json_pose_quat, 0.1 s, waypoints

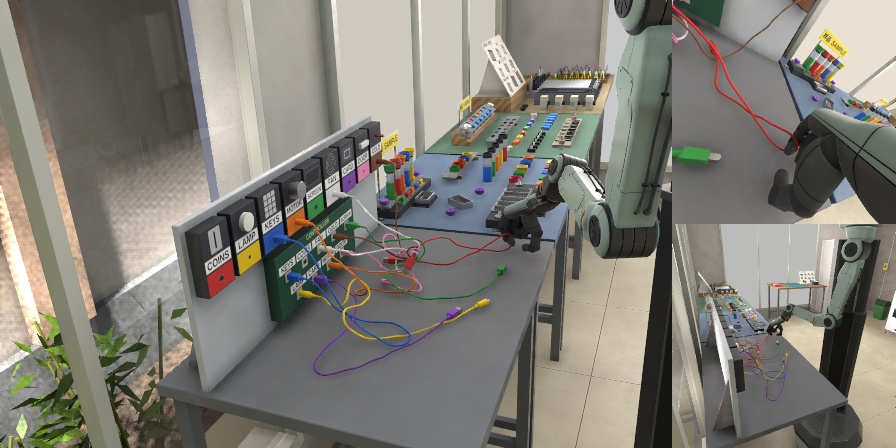R -28 -507 866, 0 0 -100, 20 -98 0, 15, tips 22 33 128, 23 80 130, 8 53 89, -13 48 79. Base. Camera 825 767 1550, -26 -89 -36, -95 31 -8
{"arm": {"position": [-0.028, -0.507, 0.866], "rotation": [0.000, 0.995, 0.099, 0.000], "gripper": 0.015, "thumb": [0.022, 0.033, 0.128], "index": [0.023, 0.080, 0.130], "middle": [0.008, 0.053, 0.089], "ring": [-0.013, 0.048, 0.079]}, "base": [0.000, 0.000, 0.000]}

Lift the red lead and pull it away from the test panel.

{"arm": {"position": [-0.024, -0.506, 0.884], "rotation": [-0.003, 0.994, 0.110, 0.000], "thumb": [0.023, 0.032, 0.129]}}
